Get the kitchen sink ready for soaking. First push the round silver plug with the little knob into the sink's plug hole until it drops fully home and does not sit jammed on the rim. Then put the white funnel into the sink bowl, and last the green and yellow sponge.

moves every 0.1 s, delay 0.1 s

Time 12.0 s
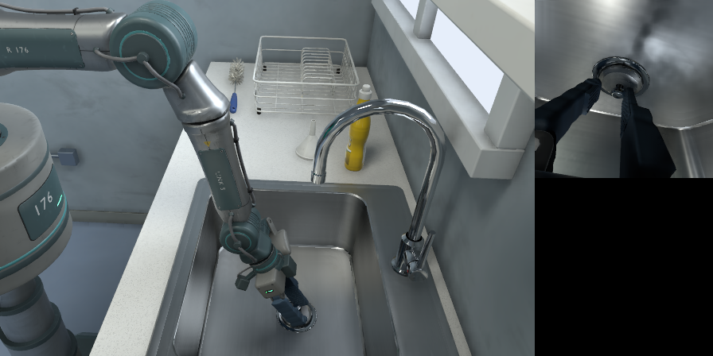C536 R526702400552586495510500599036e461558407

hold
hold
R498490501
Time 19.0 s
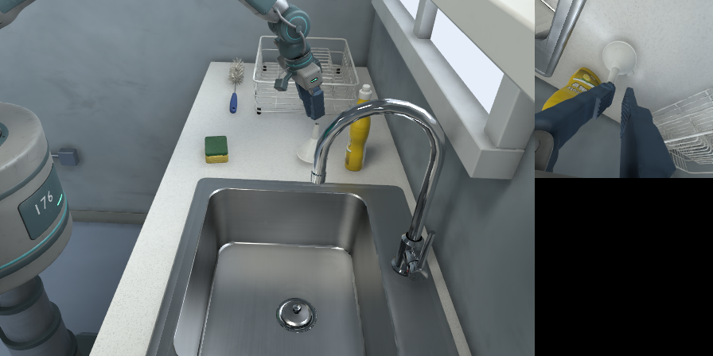C536 R536634499531594514458500591014e443521457

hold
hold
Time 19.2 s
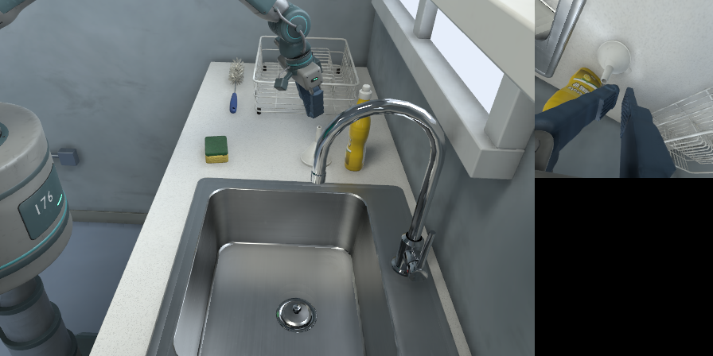C536 R536634499531594514459500591010e443521457

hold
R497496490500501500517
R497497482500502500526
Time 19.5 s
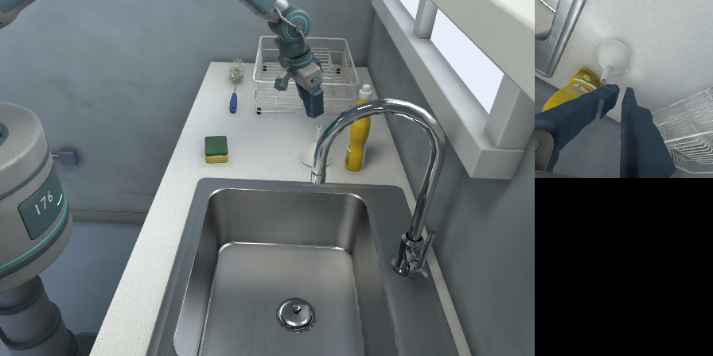C536 R536634499531594514459500591010e443521457

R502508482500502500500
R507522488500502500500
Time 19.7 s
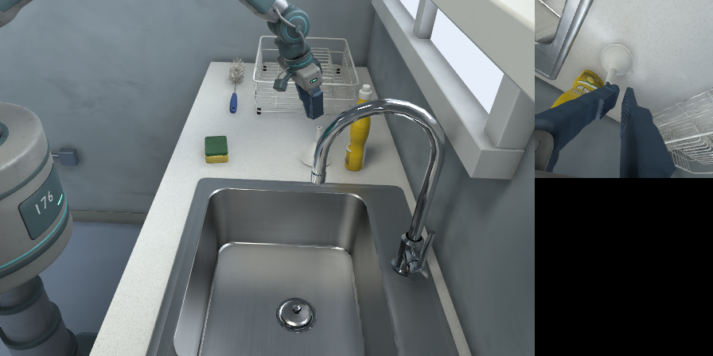C536 R536633496531594514460500592012e443520455

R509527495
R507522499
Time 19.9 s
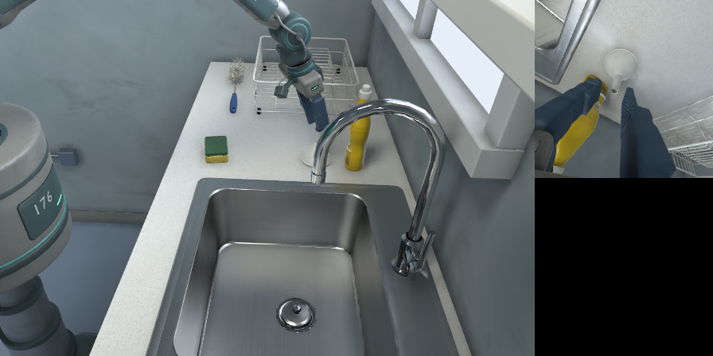C536 R537638493531594513461500592036e445523455

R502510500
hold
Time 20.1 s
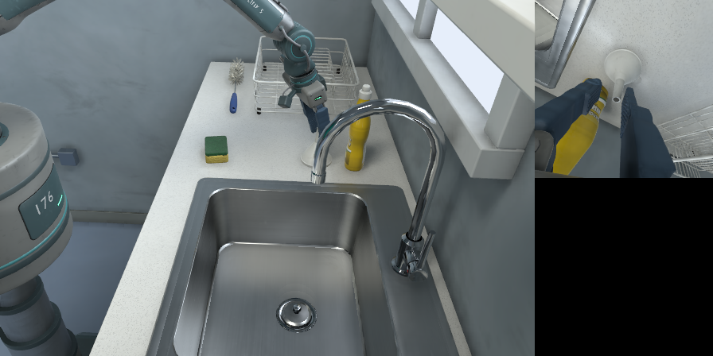C536 R539644493531594513462500592036e447528455

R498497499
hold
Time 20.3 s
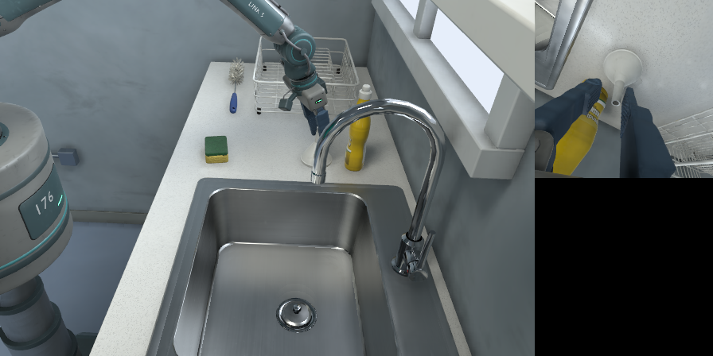C536 R540644493531594513462500592036e447528455

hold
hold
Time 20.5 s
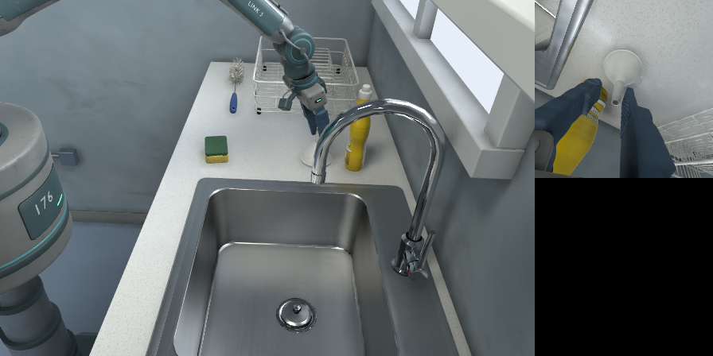C536 R540644493531594513462500592036e447528455

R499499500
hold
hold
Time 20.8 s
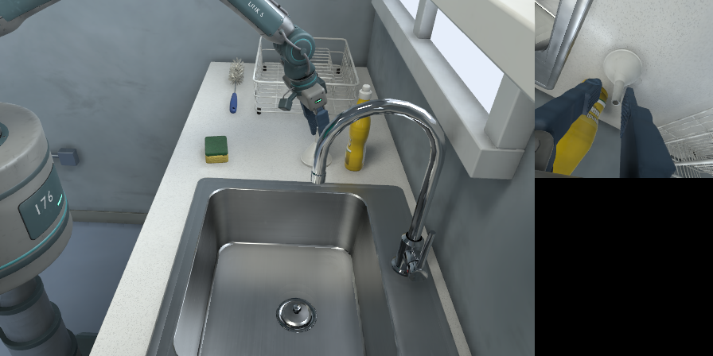C536 R540644494531594513462500592036e447528455

R499498499
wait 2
R499498499500500499474
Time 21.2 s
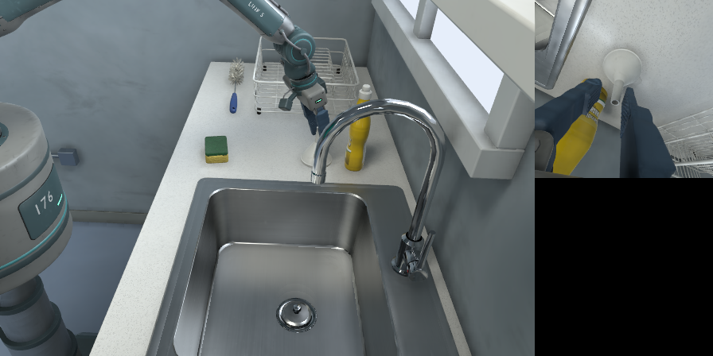C536 R540644494531594513462500592036e447529455

hold
hold
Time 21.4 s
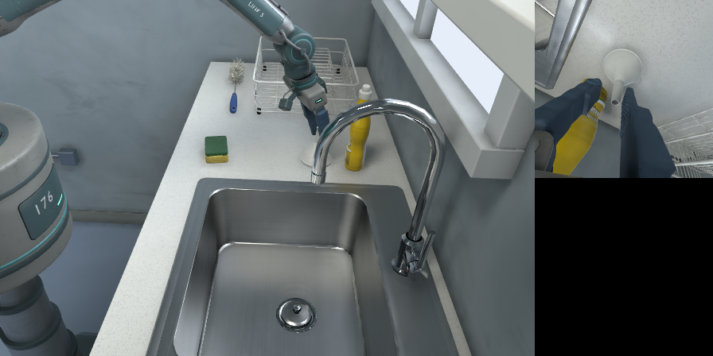C536 R540644494532594513462500592035e447528455

hold
hold
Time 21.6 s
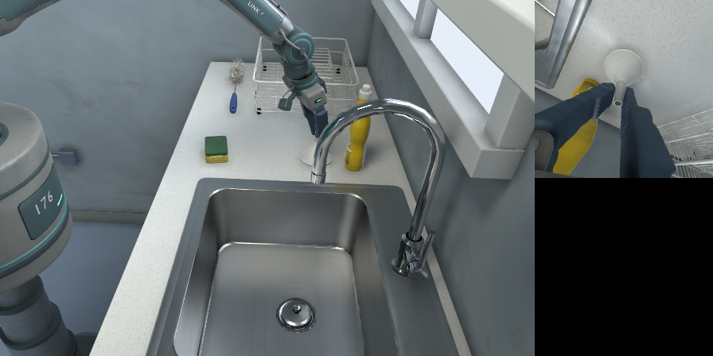C536 R540644494532594513462500592015e447528455

hold
R499496498
R498491497
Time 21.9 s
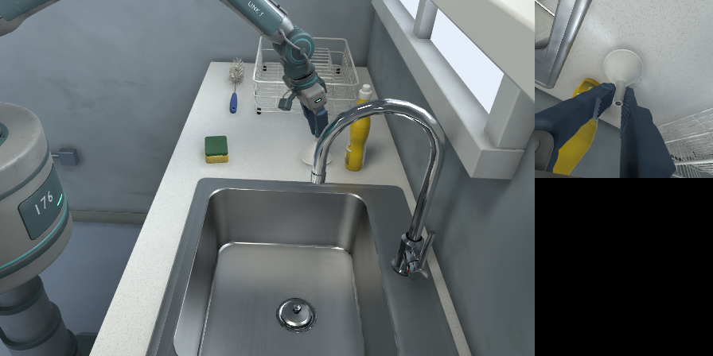C536 R540644494532594513462500592015e447528455

R498484496500501500500
R498478494
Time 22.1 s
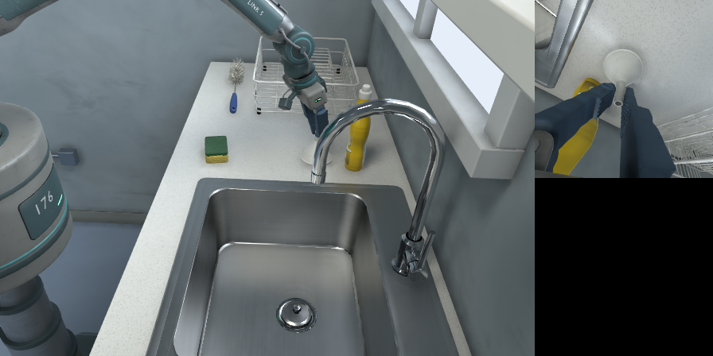C536 R540643493532594513462500592015e447527455

R498478494
R498482495
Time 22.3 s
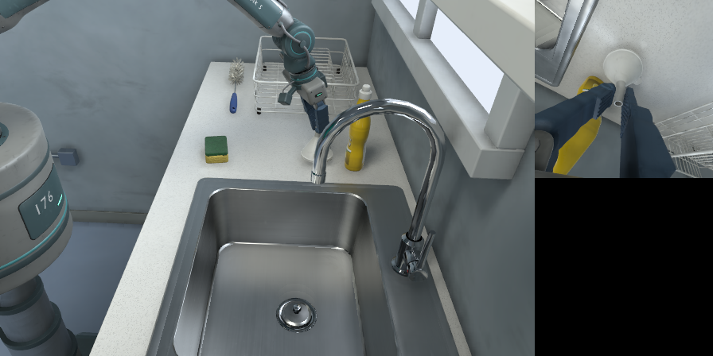C536 R540639492532594513462500593015e446524454

R499487497
hold
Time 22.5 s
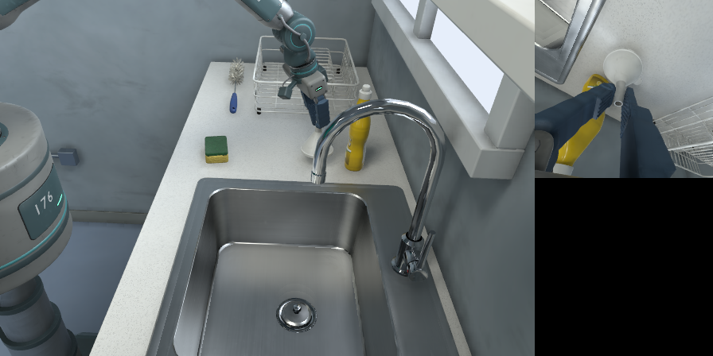C536 R539635491532594513462500593015e445522453

hold
hold
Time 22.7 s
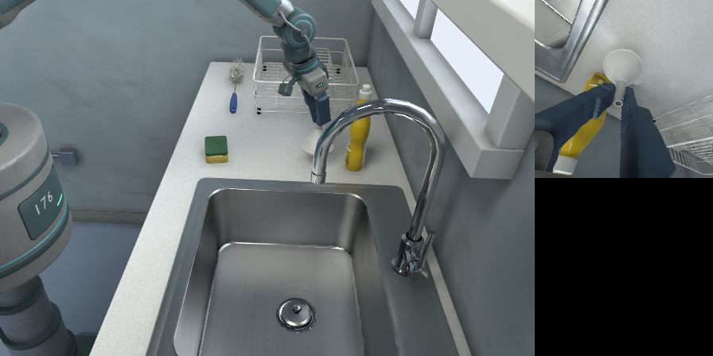C536 R539634491532594513462500593015e444521453

R499498489500502500500
R499498478500503500500
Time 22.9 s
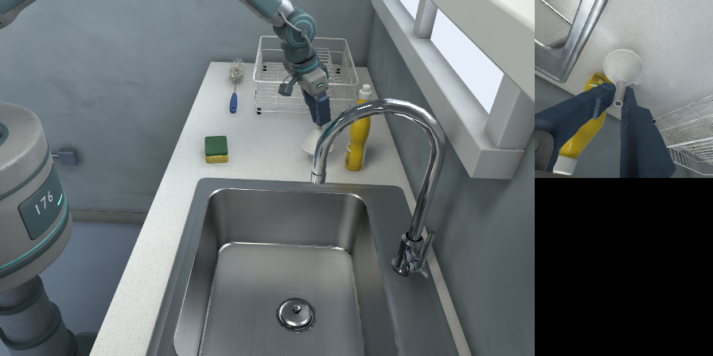C536 R539634491532594513463500593015e444521453

R500498464501505500500
R501499454500507500500
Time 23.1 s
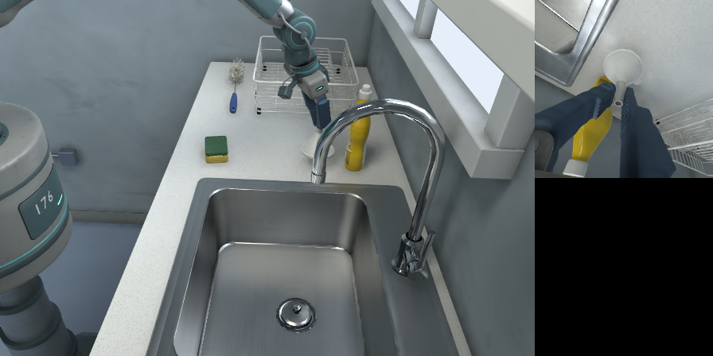C536 R539634486532594512465500594015e444520451

R501500448500508500500
R501501446500508500500
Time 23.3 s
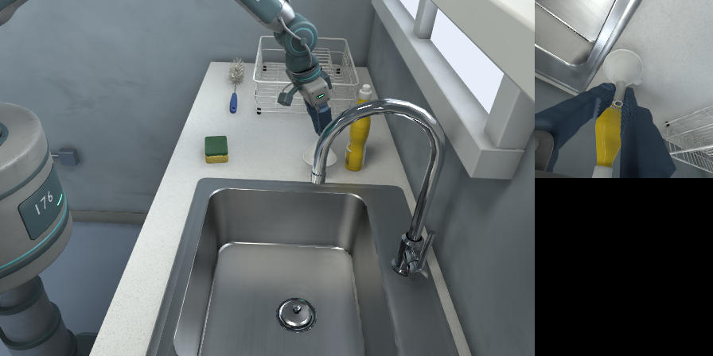C536 R540634475533594510471500596015e445518447

R500502444500508500500
R500505444499508500500
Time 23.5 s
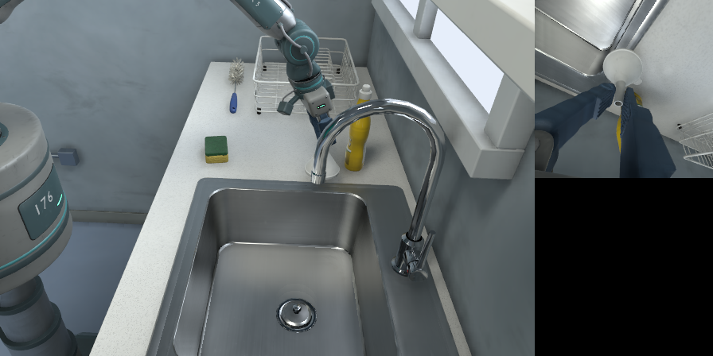C536 R540635464533594509476499597015e445516441

R501508445499509500500
R501514448499508500500
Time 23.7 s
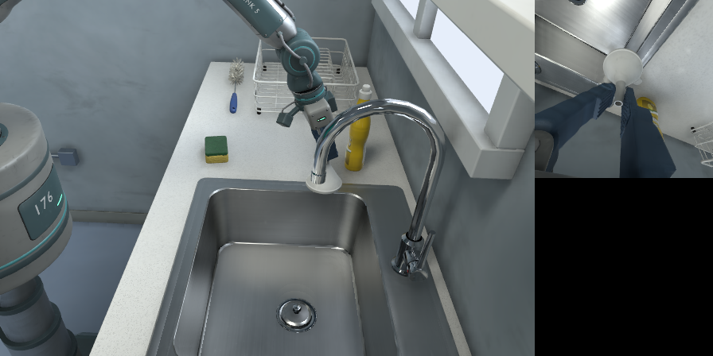C536 R540636452534594506482500598015e446515436

R500526457500507500500
R499539467500505500500
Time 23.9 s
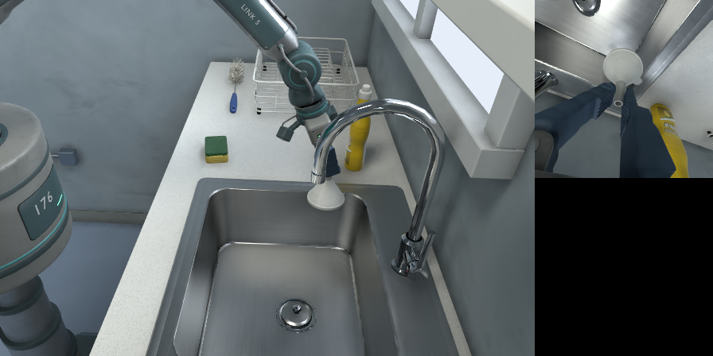C536 R541640441534594504488500599015e447516431

R498547477499504500500
R499550484499503499500
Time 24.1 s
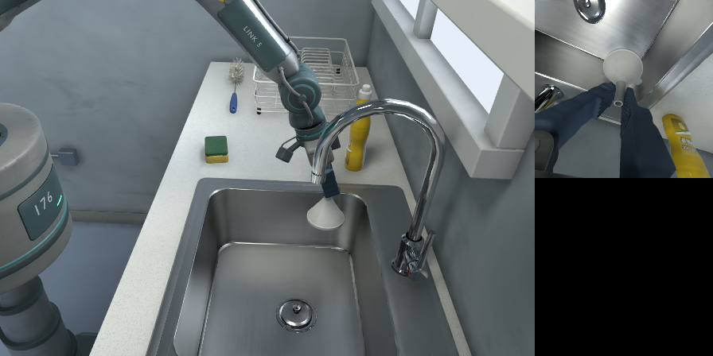C536 R541650435533594504491499600015e450520427

R499551488500502499500
R499552491
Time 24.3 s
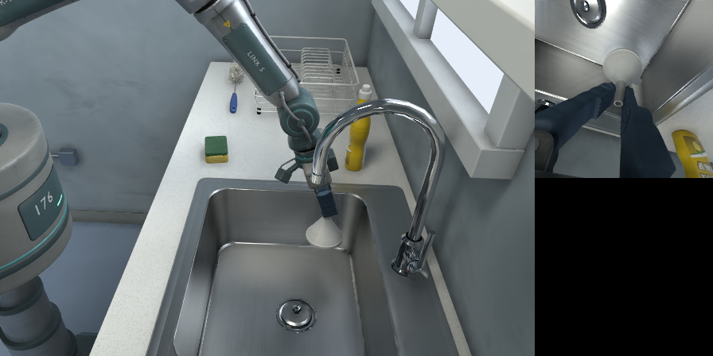C536 R541661432534594502493500600015e454528426

R499550493500501499500
R499546495
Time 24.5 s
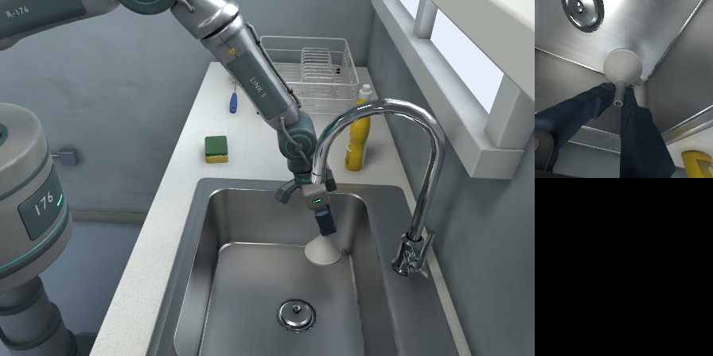C536 R541672430534594503494500600015e457536425

R499535497
R498524499
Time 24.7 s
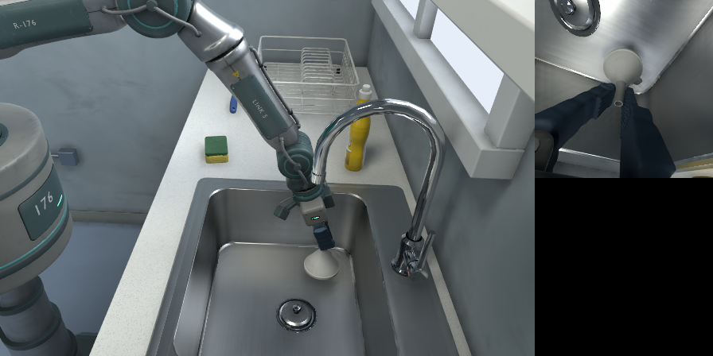C536 R541682429534594502494500600015e459545425

R499511499
R498503500
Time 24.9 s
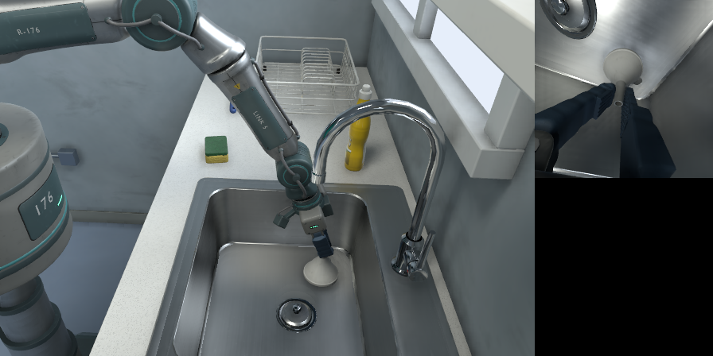C536 R541687429534594502494500600015e460550425

hold
hold
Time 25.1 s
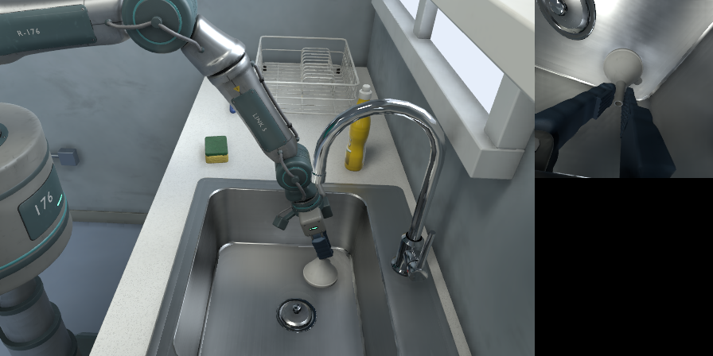C536 R541687429535594502494500600015e460551424

R499499500500500500519
hold
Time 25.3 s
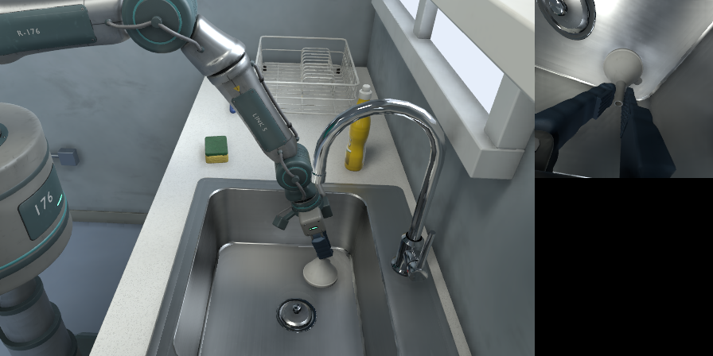C536 R541687429535594502494500600015e460551425

hold
hold
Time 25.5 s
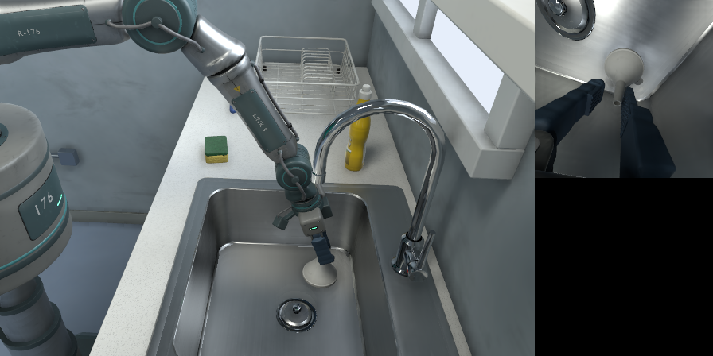C536 R541687429535594502494500600034e460551425

hold
hold
R499498499
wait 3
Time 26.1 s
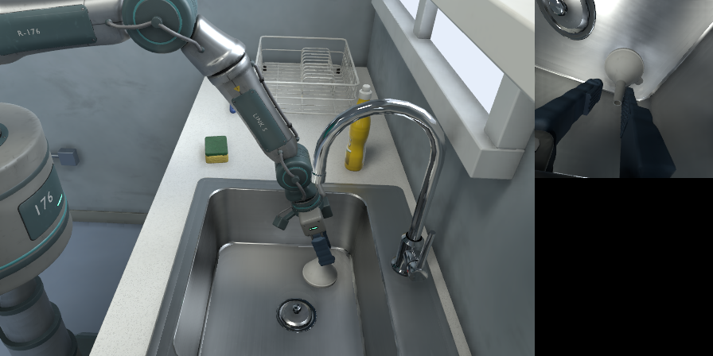C536 R541687429535594502494500600034e460551425

R497490501
R494479502
R489467504499498501500
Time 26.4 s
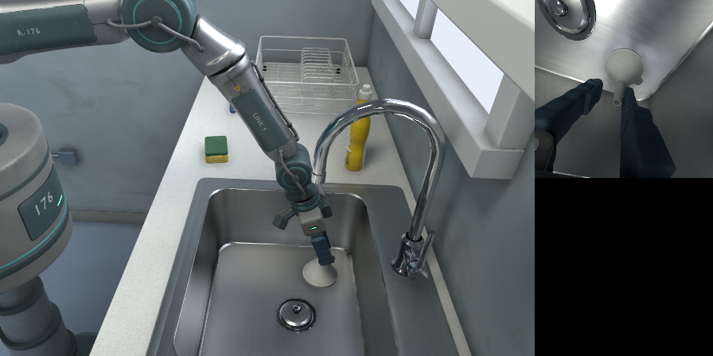C536 R541686429534594502494500600034e460550425

R482460507499495502504
R475460513498491502500
